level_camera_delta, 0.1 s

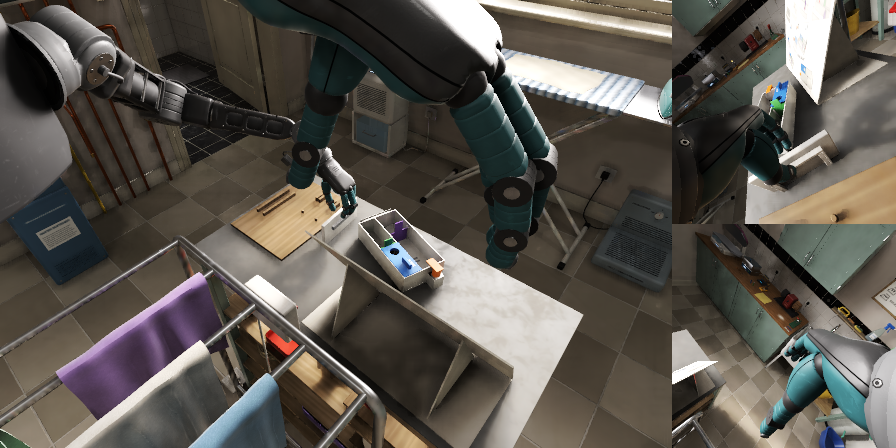R 29 143 181, 0 100 0, 93 0 -37, 96, tips 15 -12 123, 21 106 124, 4 106 125, -13 107 122. L -14 729 843, 4 100 -4, -78 6 62, 26, tips 15 -26 125, 24 -68 125, 6 -67 125, -10 -40 66. Base. Camera 806, -2 68 73, 100 3 0

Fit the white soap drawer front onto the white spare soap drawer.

R500500500 L500504501499500500499t500500500i500500500m500500500r500500500 B500500500
